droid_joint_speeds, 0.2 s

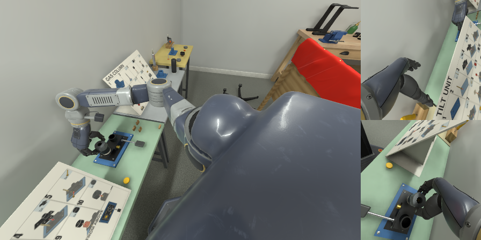R joints 23 80 -83 64 98 -83 -65, 534 -87 119, 5 -26 -97, -23 94 -26, 39, tips 14 19 124, 24 74 126, 6 73 125, -10 40 61, -21 40 55. L joints 83 79 -44 110 92 -99 3, 387 346 324, 0 0 -100, -94 35 0, 96, tips 15 12 123, 21 -106 124, 4 -106 125, -13 -107 122, -28 -104 102. Torso joints 568. Base. Head -57 50. Camera 75 -63 625, 34 -54 -77, -84 -54 0

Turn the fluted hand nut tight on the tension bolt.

[0.37, 0.00, -0.17, 0.64, -0.49, 0.71, 2.27, 0.75, -0.002, 0.008, -0.006, 0.000, 0.000, 0.000, 0.000, 0.000, 0.000, 0.000, 0.000, -0.005, -0.003, -0.001, -0.009, 0.01, -0.02, -0.01, 0.01, -0.01, 0.00, 0.00, 0.00, 0.000, 0.000, 0.000, 0.000, 0.000, 0.000, 0.000, 0.000, 0.000, 0.000, 0.000, 0.000, 0.000, 0.000, 0.000, 0.005, 0.000, 0.000, 0.00, 0.00, 0.00]
